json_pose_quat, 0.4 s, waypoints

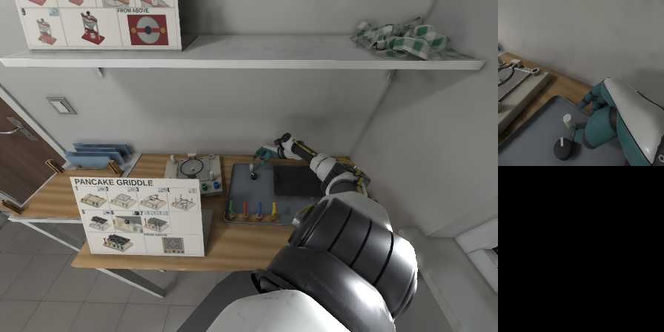R 443 -576 916, 37 61 -71, 86 -51 0, 20, tips 15 22 124, 15 72 125, 6 43 74, -10 40 66, -21 39 59. Base. Head -49 46. Camera 43 -68 1556, 46 -52 -72, -75 -66 0
{"arm": {"position": [0.443, -0.576, 0.916], "rotation": [0.187, -0.803, -0.457, -0.334], "gripper": 0.020, "thumb": [0.015, 0.022, 0.124], "index": [0.015, 0.072, 0.125], "middle": [0.006, 0.043, 0.074], "ring": [-0.010, 0.040, 0.066], "little": [-0.021, 0.039, 0.059]}, "base": [0.000, 0.000, 0.000], "head": [-0.850, 0.800]}

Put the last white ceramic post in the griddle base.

{"arm": {"position": [0.455, -0.555, 0.892], "rotation": [0.187, -0.803, -0.457, -0.335], "middle": [0.006, 0.044, 0.073]}}
